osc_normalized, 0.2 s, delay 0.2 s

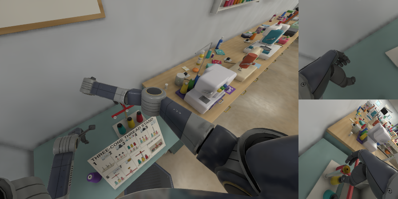R 541 108 298, 0 0 -100, 47 -88 0, 40, tips 15 19 125, 24 74 125, 6 74 125, -10 41 64, -21 39 59. L 369 351 187, 0 0 -100, -82 -57 0, 50, tips 15 -15 124, 21 -79 126, 4 -79 125, -12 -80 122, -27 -82 109. Base. Camera 108 -10 823, 61 -10 -78, -16 -99 0

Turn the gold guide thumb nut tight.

[0.000, 0.000, -0.002, -0.004, 0.001, 0.323, 0.16, 0.000, 0.000, 0.000, 0.000, 0.000, 0.000, 0.000, 0.000, 0.000, 0.000, 0.000, 0.000, 0.000, 0.000, 0.000, 0.000, 0.000, 0.000, 0.000, 0.000, 0.000, -0.04, 0.000, 0.000, 0.000, 0.000, 0.000, 0.000, 0.000, 0.000, 0.000, 0.000, 0.000, 0.000, 0.000, 0.000, 0.000, 0.000, 0.000, 0.000]
